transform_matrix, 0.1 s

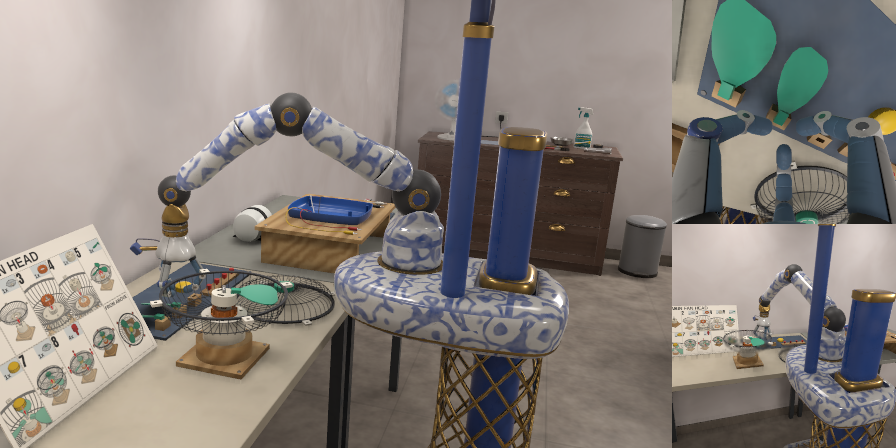R 593 166 55, 0 0 -100, 0 -100 0, 30, tips 0 -23 133, 20 12 132, -20 12 133. Base. Camera -200 1497 682, 28 -92 -28, -95 -30 4
matrix: 1.000 0.002 0.000 0.593 0.002 -1.000 0.003 0.166 0.000 -0.003 -1.000 0.055; gripper: 0.030; thumb: 0.000 -0.023 0.133; index: 0.020 0.012 0.132; middle: -0.020 0.012 0.133
base: 0.000 0.000 0.000

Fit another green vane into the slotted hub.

matrix: 1.000 0.002 0.000 0.594 0.002 -1.000 0.003 0.166 0.000 -0.003 -1.000 0.053; middle: -0.020 0.012 0.132
